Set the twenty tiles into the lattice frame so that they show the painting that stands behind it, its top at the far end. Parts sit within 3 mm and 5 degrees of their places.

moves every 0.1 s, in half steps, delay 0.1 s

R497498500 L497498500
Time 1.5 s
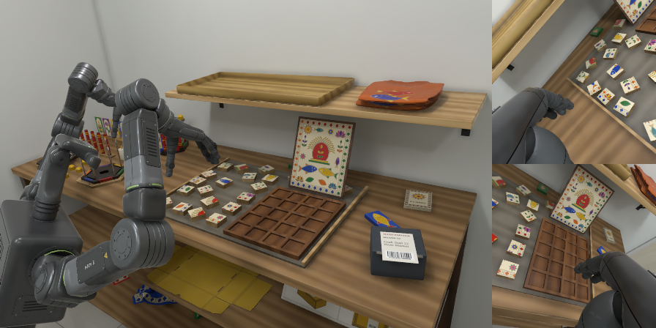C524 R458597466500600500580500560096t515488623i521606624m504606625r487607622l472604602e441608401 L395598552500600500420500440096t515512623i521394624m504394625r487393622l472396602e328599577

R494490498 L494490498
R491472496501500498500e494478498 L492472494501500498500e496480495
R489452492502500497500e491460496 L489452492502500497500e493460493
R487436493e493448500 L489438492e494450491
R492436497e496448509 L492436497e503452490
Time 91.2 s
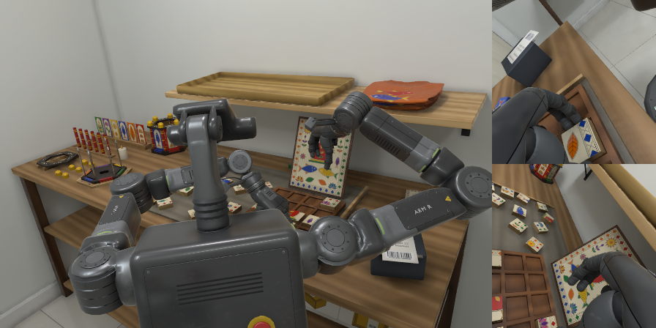C524 R545614499495599516470483594054t515512624i524581626m506582625r490540566l478539559e611610428 L507657471502600499419502558049t514486625i524423626m507422626r490458556l478458551e414618471

L490460499500496500500t500501500r500501506l501502505
L453454509500484500500i500499500r500501506l500501504e453470492
L412464518500472500500l500501503e406472481
L377478527500460500500r500500502l500500502
L365490529500456500500r500500502
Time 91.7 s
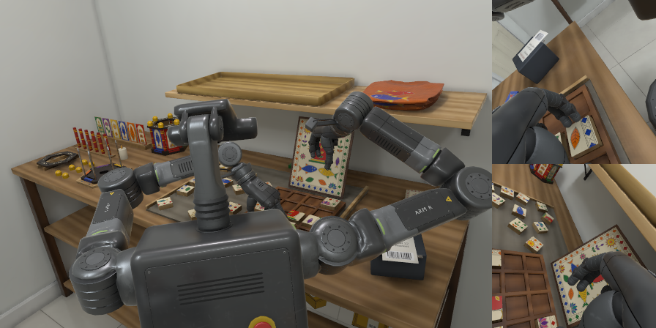C524 R546614499495599516470483594054t515512624i524581626m506582625r490540566l478539559e611610428 L499650473502600499413502550054t515488625i524419625m507418626r490459562l478460555e404613470

L365498529500456502500l500500502
L378498525500460502500r500500502e391496440
L406498519500468502500r500500502l500500502e418492449
L435498513500478502500
L467498507
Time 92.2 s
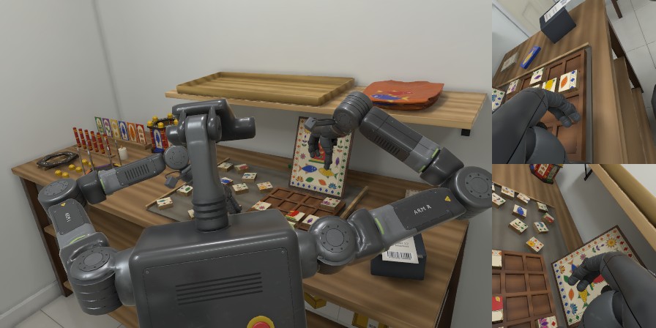C524 R545614499495599516470483594054t515512624i524581626m506582625r490540566l478539559e611610428 L468648480502600500401502516054t515488625i524419625m507418626r490459565l478460558e374612456

L486496502500496500500l501501501
hold
hold
hold
B500503495
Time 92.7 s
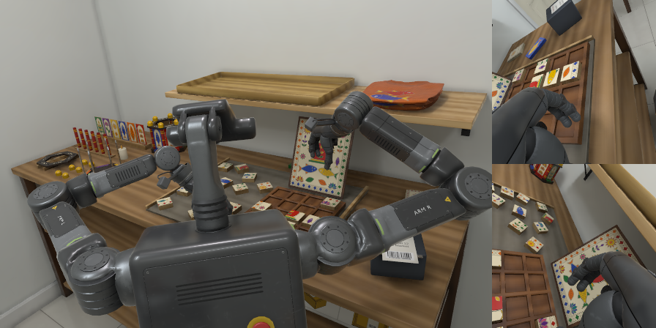C524 R545614499495599516470483594054t515512624i524581626m506582625r490540566l478539559e611610428 L464648481501600500401501511054t515488625i524419625m507418626r490460566l479461559e371612454

B500507487
B501513476
B501518467
B502524458
B502528451
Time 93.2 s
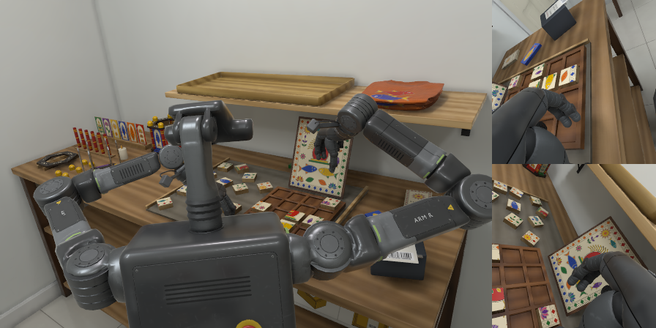C524 R549614493496599517478483596054t515512624i524581626m506582625r490540566l478539559e609610419 L466648482501600500402501519054t515488625i524419625m507418626r490460566l479461559e371612460

B503532443
B503535437
B504538432
B504541425
B505543421
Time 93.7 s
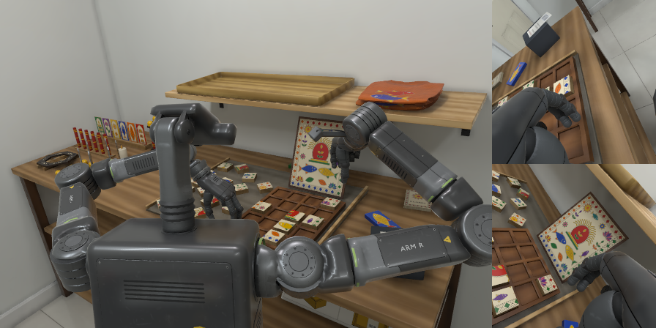C524 R555614474500599517500483599054t515512624i524581626m506582625r490540566l478539559e597610391 L472648483501600500409501541054t515488625i524419625m507418626r490460566l479461559e374612482

B505544420
B505546419
B505546419
B505544421
B505543421
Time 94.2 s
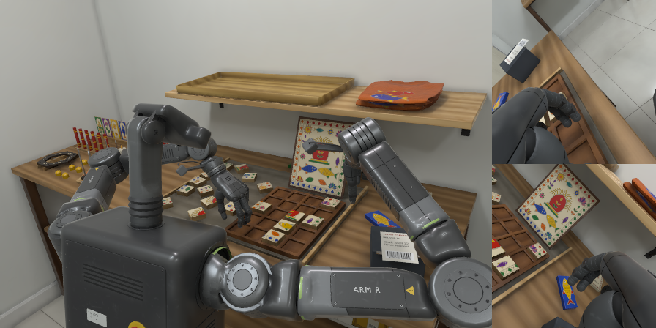C524 R556614449505599516530483594054t515512624i524581626m506582625r490540566l478539559e572610356 L480648482501600499426501567054t515488625i524419625m507418626r490460566l479461559e387612510

B504542424
B504539430
B503535436
B503532442
B502529448
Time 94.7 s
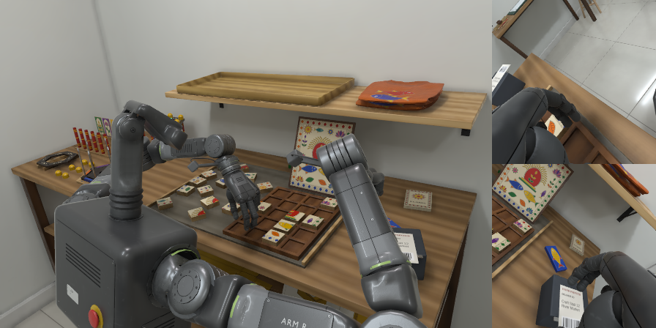C524 R551614427509599514554483583054t515512624i524581626m506582625r490540566l478539559e541610333 L486648479501600499446501584054t515488625i524419625m507418626r490460566l479461559e405612531

B502524456
B501519466
B501514475
B501508485
B500503493
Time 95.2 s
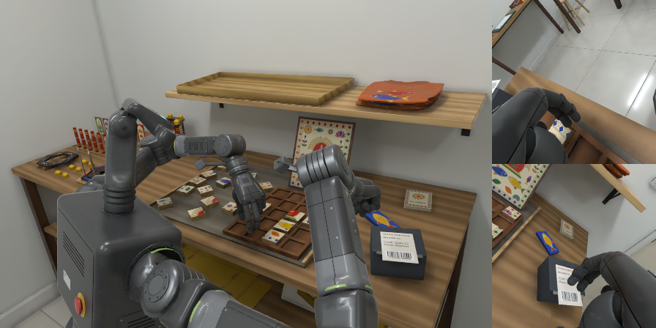C524 R546614416511599513564483575054t515512624i524581626m506582625r490540566l478539559e522610324 L489648477501600499458501591054t515488625i524419625m507418626r490460566l479461559e417612541

hold
hold
hold
hold
E503500
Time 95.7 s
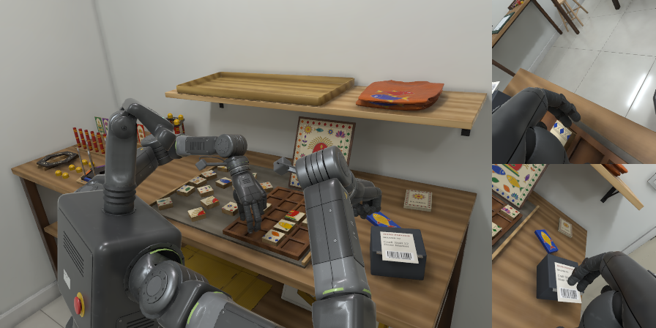C524 R547614415511599513565483574054t515512624i524581626m506582625r490540566l478539559e520610323 L490648476501600499458501591054t515488625i524419625m507418626r490460566l479461559e418612541

E519498
E547494
E574491
E586489
E575491
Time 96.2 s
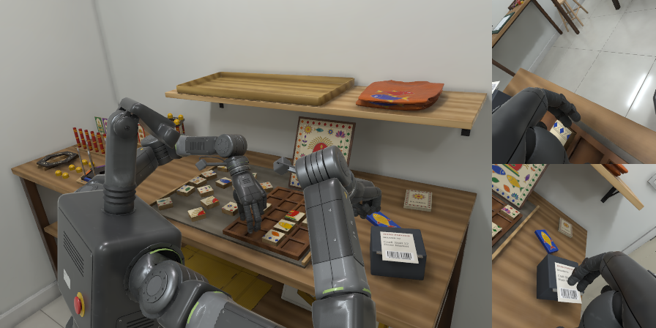C524 R547614416511599513565483574054t515512624i524581626m506582625r490540566l478539559e520610323 L490648476501600499458501591054t515488625i524419625m507418626r490460566l479461559e418612541

E548494
hold
hold
hold
hold
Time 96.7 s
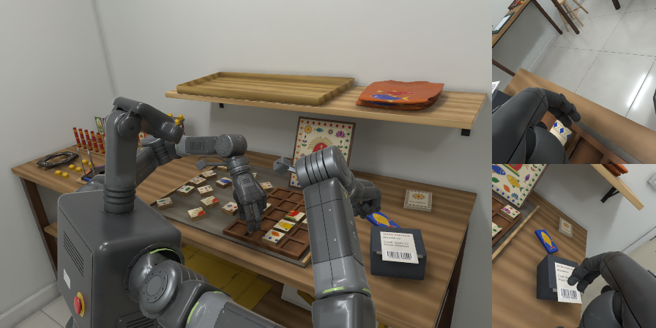C524 R547614416511599513565483574054t515512624i524581626m506582625r490540566l478539559e520610323 L490648476501600499458501591054t515488625i524419625m507418626r490460566l479461559e418612541

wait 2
L492498518500494500500
L483498541500486500500
L471498574500476500500
L463498601500466500500
L458498622501458501500e392500520
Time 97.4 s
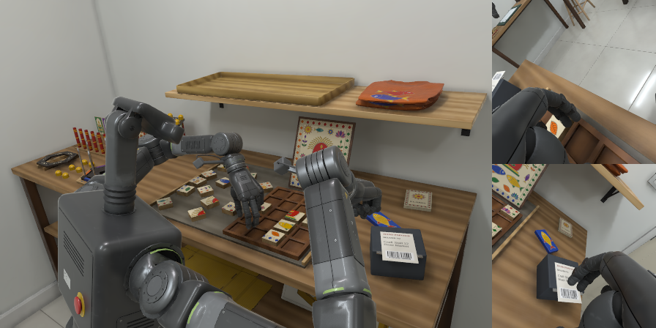C524 R547614416511599513565483574054t515512624i524581626m506582625r490540566l478539559e520610323 L487648483501600499451501587054t515488625i524419625m507418626r490460566l479461559e411613544

L455500627501456501500e394500512
L457502623501458501500e401504506
L460510612501462501500e418510500
L472520578501474501500
L483528543501486501500
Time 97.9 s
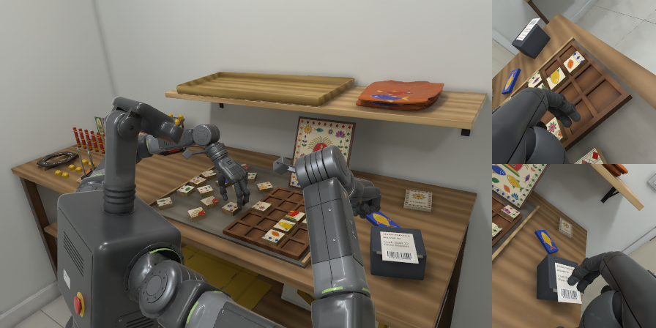C524 R546614416511599513565483574054t515512624i524581626m506582625r490540566l478539559e520610323 L477649514500600499423501564054t515488625i524419625m507418626r490460566l479461559e386614546

L494520514
hold
L499500499501500499500
hold
hold
